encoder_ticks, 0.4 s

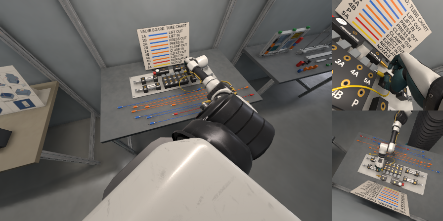R joints 11 51 59 41 -30 4, 449 -703 71, 17 -19 -97, 89 -39 24, 9, tips 17 30 106, 17 65 108, 6 43 75, -10 41 66, -21 39 59. Torso joints 429. Base. Head -45 60. Camera 39 -54 695, 35 -35 -87, -71 -71 0
2170,2623,2715,2514,1711,2098,9,17,30,106,17,65,108,6,43,75,-10,41,66,-21,39,59,429,0,0,2048,1537,2730

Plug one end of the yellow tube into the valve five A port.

2202,2618,2653,2641,1742,1985,9,17,30,106,17,65,108,6,43,75,-10,41,67,-21,39,59,429,0,0,2048,1537,2730
